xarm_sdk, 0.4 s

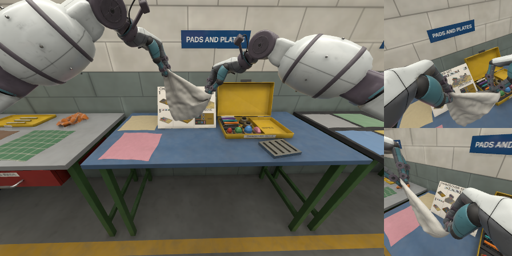R 857 -77 1167, -5 49 -87, 94 32 13, 0, tips 20 52 151, 28 64 154, 5 62 154. L 845 112 1251, 19 -37 -91, -97 9 -24, 0, tips 21 -51 153, 34 -62 155, 7 -60 154. Base. Camera 257 0 1303, 88 0 -48, 0 -100 0
right.set_servo_cartesian([857.5, -77.4, 1167.4, 171.8, -28.5, 112.7])
right.set_gripper_position(0)
right.move_thumb(20.0, 52.2, 150.5)
right.move_index(27.7, 63.7, 153.6)
right.move_middle(5.2, 62.4, 154.2)
left.set_servo_cartesian([844.8, 112.0, 1250.9, -165.0, -19.6, -100.7])
left.set_gripper_position(0)
left.move_thumb(20.7, -51.1, 153.4)
left.move_index(34.2, -61.9, 154.9)
left.move_middle(7.1, -60.2, 153.9)
base.move(0.0, 0.0, 0.0)

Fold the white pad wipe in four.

right.set_servo_cartesian([857.5, -76.3, 1149.7, 172.8, -32.8, 109.9])
right.move_thumb(24.5, 70.9, 142.8)
right.move_index(28.6, 49.0, 147.4)
right.move_middle(6.3, 55.0, 150.1)
left.set_servo_cartesian([844.2, 102.0, 1269.9, -164.4, -8.8, -101.3])
left.move_thumb(24.6, -79.5, 141.7)
left.move_index(28.1, -42.9, 146.7)
left.move_middle(7.1, -52.2, 149.8)
base.move(0.1, 0.0, 0.0)
